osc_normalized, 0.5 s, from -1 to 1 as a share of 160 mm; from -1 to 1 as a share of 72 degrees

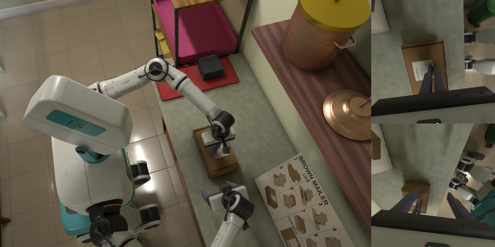R 442 -191 147, -2 45 -89, -100 -3 0, 94. L 497 -17 91, -4 -2 -100, -100 -3 4, 6. Base. Camera 229 -395 1215, 15 43 -89, 96 -29 2

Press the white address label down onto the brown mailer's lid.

[0.000, 0.000, 0.000, 0.000, 0.000, 0.000, -0.48, 0.005, -0.004, 0.291, 0.001, -0.039, 0.001, 0.29, 0.000, 0.000, 0.000]
